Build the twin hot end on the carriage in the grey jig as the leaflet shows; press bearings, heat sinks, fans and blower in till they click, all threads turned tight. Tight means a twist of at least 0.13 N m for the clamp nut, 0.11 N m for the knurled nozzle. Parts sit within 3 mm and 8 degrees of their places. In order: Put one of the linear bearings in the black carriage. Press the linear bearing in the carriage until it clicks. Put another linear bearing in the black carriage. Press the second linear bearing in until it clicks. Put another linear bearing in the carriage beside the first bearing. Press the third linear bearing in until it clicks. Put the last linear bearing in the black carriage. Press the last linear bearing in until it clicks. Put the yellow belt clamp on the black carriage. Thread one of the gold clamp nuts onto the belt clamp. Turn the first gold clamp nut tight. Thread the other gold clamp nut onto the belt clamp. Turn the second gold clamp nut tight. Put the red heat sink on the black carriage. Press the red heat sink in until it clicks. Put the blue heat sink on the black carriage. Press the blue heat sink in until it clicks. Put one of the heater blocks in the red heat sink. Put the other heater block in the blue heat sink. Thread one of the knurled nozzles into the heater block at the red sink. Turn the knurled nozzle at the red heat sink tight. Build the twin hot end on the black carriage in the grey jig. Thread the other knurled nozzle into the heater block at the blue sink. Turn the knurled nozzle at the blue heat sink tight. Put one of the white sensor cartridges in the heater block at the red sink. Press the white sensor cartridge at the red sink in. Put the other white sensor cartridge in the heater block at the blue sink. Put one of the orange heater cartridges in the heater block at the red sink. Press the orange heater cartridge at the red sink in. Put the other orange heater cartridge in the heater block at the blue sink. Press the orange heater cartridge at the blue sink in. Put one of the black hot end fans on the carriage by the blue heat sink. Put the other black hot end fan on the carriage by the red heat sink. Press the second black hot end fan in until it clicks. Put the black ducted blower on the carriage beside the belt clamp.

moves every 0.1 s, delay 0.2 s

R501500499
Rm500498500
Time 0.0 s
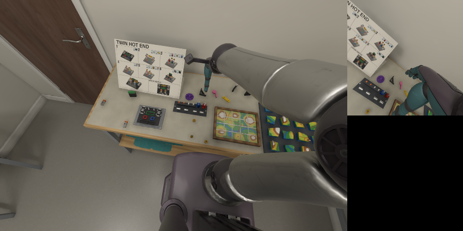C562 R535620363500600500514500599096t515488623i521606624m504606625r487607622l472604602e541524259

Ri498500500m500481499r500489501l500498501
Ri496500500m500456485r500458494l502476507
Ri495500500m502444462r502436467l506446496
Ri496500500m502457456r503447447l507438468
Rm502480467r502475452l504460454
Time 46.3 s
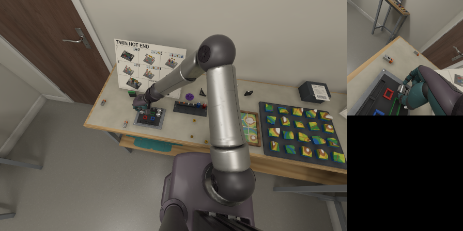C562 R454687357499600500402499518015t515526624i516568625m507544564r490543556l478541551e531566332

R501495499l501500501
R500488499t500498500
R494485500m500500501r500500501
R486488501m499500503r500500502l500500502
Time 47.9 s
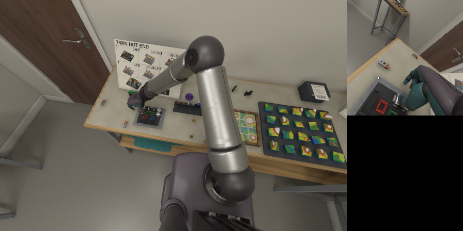C562 R444685362499600500402499520017t515525623i515570625m506543574r490540565l479540559e519565332

hold
Rt502498502
R502509499
R501501500
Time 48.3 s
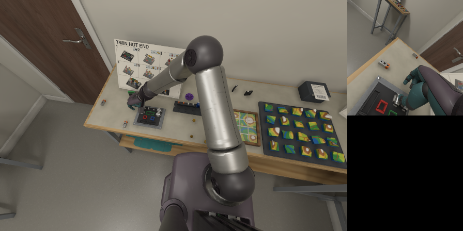C562 R444685362500600501402500520016t514525624i515570625m506543574r490540566l479540559e518564332

R501495500
R501490500t502497501
R501488499t501498500
Rt499500499
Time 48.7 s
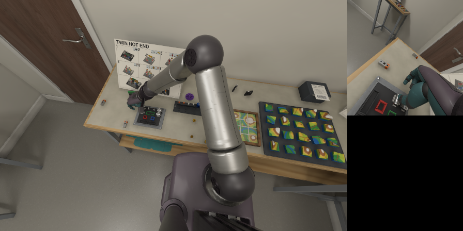C562 R447685358500600500402500518017t515524625i515570625m506543574r490540566l479540559e522564328

Rt499501499
hold
hold
hold
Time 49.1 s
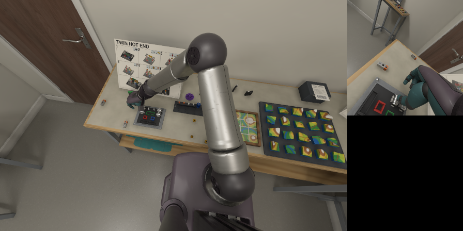C562 R447682358499600500402499518018t515524625i515570625m506543574r490540566l479540559e523562327

Rt500497500i500505501
Rt499486502i499517502
Rt499473501i500528500
Rt500469498i501529497
Rt500477496i501520496
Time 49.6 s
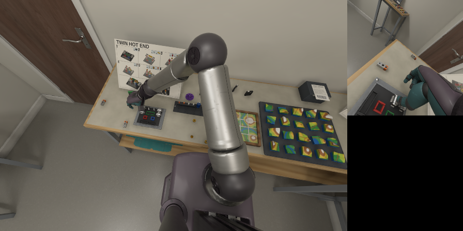C562 R447682358499600500402499518024t515520625i515576627m506543574r490540566l479540559e523562327

hold
hold
Ri500501500
hold
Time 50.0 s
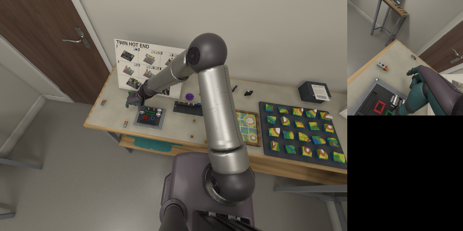C562 R447682358499600500402499518070t515489623i515605624m506543574r490540566l479540559e523562327

hold
hold
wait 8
R508489500500504500500t501508502i500496502
R516481501500509500500t501516501i500488502
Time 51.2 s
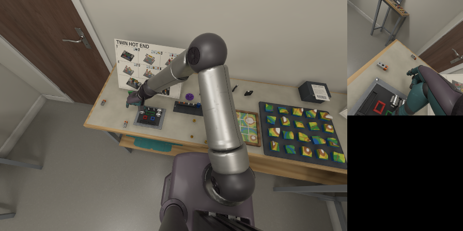C562 R447682358499600500402499518072t515488623i515606624m506543574r490540566l479540559e523562327

R531479504501515500500t500517497
R544485506501519500500t500513494i500487496
R553492508501522499500t500511487i500489491
R556496509501523499500t501510486i500487484
